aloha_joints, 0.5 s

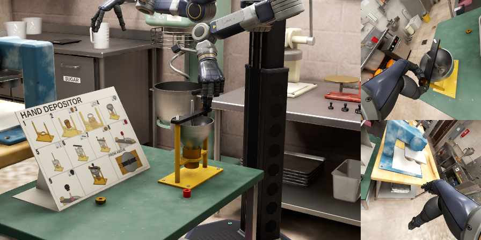R joints 61 96 -62 108 77 -89 45, 481 -239 1198, 0 0 -100, 100 0 0, 96, tips 15 -12 123, 21 106 124, 4 106 125, -13 107 122, -28 104 102. L joints 68 101 -110 122 60 -90 130, 375 360 1007, 0 0 -100, -31 -95 0, 20, tips 19 -30 124, 23 -65 124, 10 -65 124, -10 -40 60, -21 -40 54. Torso joints 643. Base. Camera 1233 1873 1419, -44 -86 -26, -89 45 0
[1.194, 1.767, -1.911, 2.138, 1.040, -1.577, 2.272, 0.21, 0.019, -0.030, 0.124, 0.023, -0.065, 0.124, 0.010, -0.065, 0.124, -0.010, -0.040, 0.060, -0.021, -0.040, 0.054, 1.065, 1.671, -1.078, 1.880, 1.342, -1.562, 0.792, 1.00, 0.015, -0.012, 0.123, 0.021, 0.106, 0.124, 0.004, 0.106, 0.125, -0.013, 0.107, 0.122, -0.028, 0.104, 0.102, 0.643, 0.000, 0.000, 0.000]

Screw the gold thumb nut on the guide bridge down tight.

[1.393, 1.770, -1.911, 2.230, 0.864, -1.319, 1.889, 0.05, 0.013, -0.051, 0.117, 0.023, -0.057, 0.123, 0.006, -0.057, 0.121, -0.011, -0.042, 0.056, -0.021, -0.041, 0.051, 1.062, 1.672, -1.078, 1.876, 1.341, -1.562, 0.791, 1.00, 0.015, -0.012, 0.123, 0.021, 0.106, 0.124, 0.004, 0.106, 0.125, -0.013, 0.107, 0.122, -0.028, 0.104, 0.102, 0.643, 0.000, 0.000, 0.000]
